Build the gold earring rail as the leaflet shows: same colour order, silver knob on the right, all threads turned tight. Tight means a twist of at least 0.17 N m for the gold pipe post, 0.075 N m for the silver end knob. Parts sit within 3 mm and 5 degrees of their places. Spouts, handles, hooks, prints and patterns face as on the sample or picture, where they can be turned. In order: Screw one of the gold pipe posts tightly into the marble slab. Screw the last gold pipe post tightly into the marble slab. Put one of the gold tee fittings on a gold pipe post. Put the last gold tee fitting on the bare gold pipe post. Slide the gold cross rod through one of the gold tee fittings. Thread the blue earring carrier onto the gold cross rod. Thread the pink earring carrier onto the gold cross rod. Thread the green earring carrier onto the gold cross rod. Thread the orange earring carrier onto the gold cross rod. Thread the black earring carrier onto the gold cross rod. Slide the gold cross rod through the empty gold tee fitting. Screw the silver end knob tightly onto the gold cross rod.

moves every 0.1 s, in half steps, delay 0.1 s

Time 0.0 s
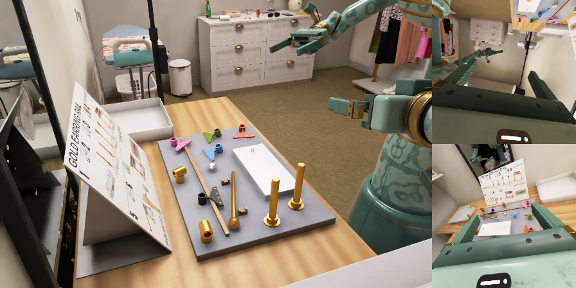C530 R549562493418521447449515585110e651506510 L561553374487528595401492489110e630508345

hold
R490496515505500498500
R476492540512500494460
R462490560526500488460
R452494572544498479475
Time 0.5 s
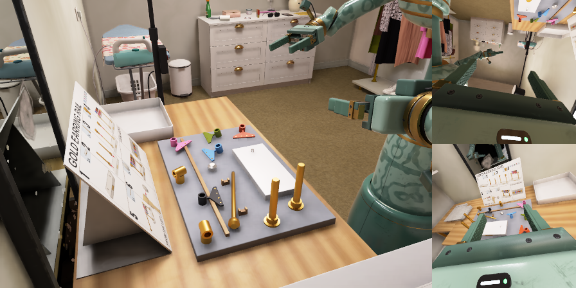C530 R546561498418526449450511586070e650506513 L561553374487528595401492489110e630508345

R446494574552498474500e458450633
R447492559549496477500e440446629
R449490542541494480500e432458594
R450492534536494480500e439484548
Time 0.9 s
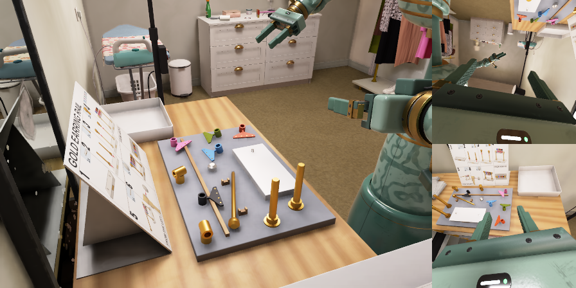C530 R535560511426555460447489584055e641497537 L561553375487528595401492489110e630508345

R450498529537494478500
R439506506545490471500
R427512480556484463500
R438510468549486468500e356486522
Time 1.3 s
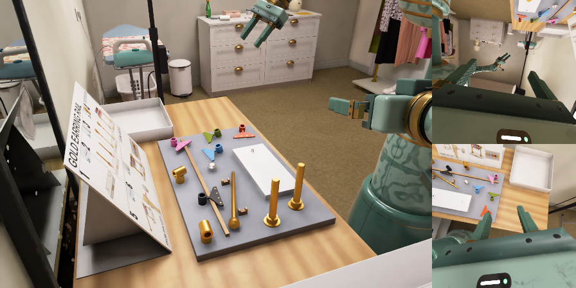C530 R523560513441577475438476574055e627497543 L561553374487528595401492489110e630508345

R465506463534488476500e361442548
R491510467523490480500e367416551
R501512474520492481500e381426527
R501512476519494483500e403454498
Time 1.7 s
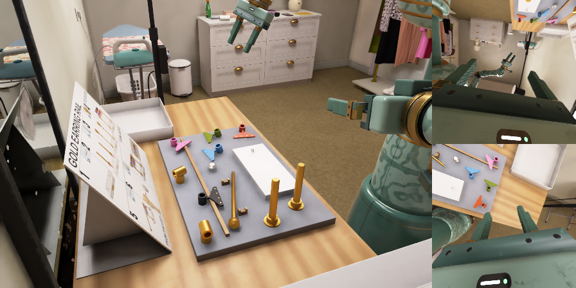C530 R516562506457590492427470562055e597488550 L561553374487528595401492489110e630508345

R499510466517492484500e424478479
R500510453511492486500e433486472
R502510454508494488500e445490471
R501506474e468496483
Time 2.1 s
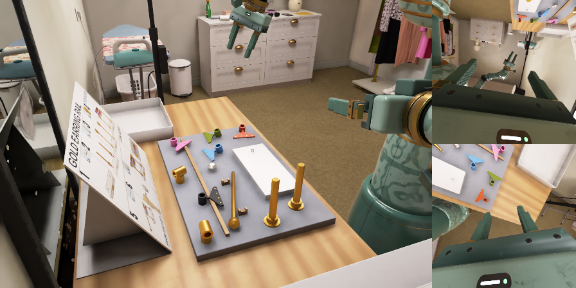C530 R516565498467594501422472555055e580482547 L561553374487528595401492489110e630508345

R503502490 L502498501
hold
hold
hold
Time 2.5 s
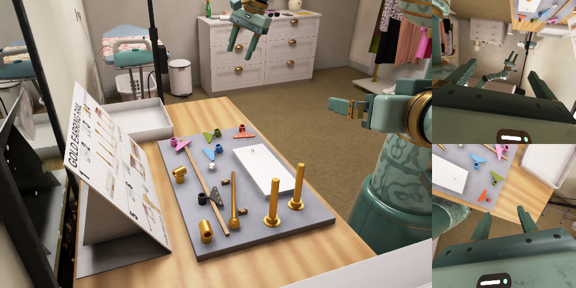C530 R516565496468595501421473554055e576481544 L561553374487528595401492489110e630508345

hold
hold
B501502501
B503504502
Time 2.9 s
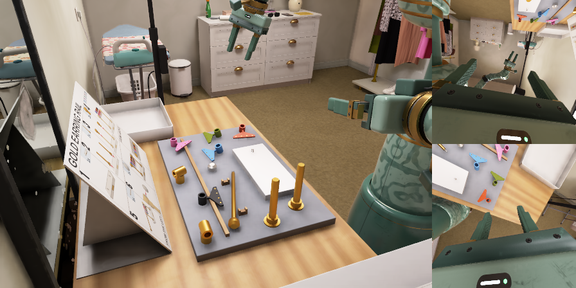C530 R516565496468595501421473554055e576481544 L561553374487528595401492489110e630508345

B504505502
B505506503
B505508503
B505508504
